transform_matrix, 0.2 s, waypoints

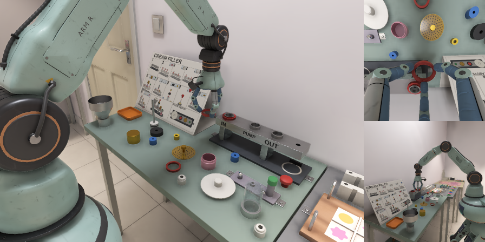R 508 -165 157, 1 0 -100, 80 61 1, 47, tips 0 -33 146, 27 15 146, -26 15 146. Base. Camera -219 -379 519, 81 35 -48, 40 -92 0
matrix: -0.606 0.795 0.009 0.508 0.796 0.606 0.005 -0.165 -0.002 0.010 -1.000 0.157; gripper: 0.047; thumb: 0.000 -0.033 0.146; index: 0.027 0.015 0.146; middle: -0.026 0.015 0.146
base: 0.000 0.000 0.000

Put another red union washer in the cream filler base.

matrix: -0.605 0.796 0.011 0.518 0.796 0.605 -0.001 -0.220 -0.007 0.008 -1.000 0.159; gripper: 0.032; thumb: 0.000 -0.027 0.145; index: 0.019 0.011 0.144; middle: -0.019 0.011 0.144
